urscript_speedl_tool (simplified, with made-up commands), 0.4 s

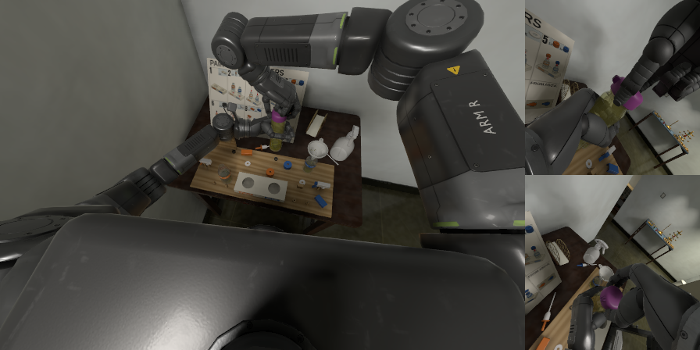R 51 395 392, 1 100 1, 99 -1 -11, 37, tips 7 21 124, 25 71 125, 7 75 125, -10 43 55, -22 42 50. L 92 467 364, 81 13 -58, -58 3 -81, 0, tips 17 -41 119, 19 -51 124, 5 -43 121, -12 -46 120, -27 -62 109. Base. Head 6 64. Camera 1452, 0 90 43, 100 0 0

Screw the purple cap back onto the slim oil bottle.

right: speedl(in_tool([0.000, 0.000, 0.000, 0.00, 0.00, 0.00]), a=5)
right: rq_move(146)
right: set_thumb([-0.042, -0.099, 0.030])
right: set_index([0.011, 0.056, 0.015])
right: set_middle([0.004, 0.056, 0.018])
right: set_ring([0.000, 0.000, 0.000])
right: set_little([0.000, 0.000, 0.000])
left: speedl(in_tool([0.000, 0.000, 0.000, 0.00, 0.00, 0.00]), a=5)
left: rq_move(255)
left: set_thumb([0.000, 0.000, 0.000])
left: set_index([0.000, 0.000, 0.000])
left: set_middle([0.000, 0.000, 0.000])
left: set_ring([0.000, 0.000, 0.000])
left: set_little([0.000, 0.000, 0.000])
set_base([0.000, 0.000, 0.000])
set_head([0.00, 0.00])
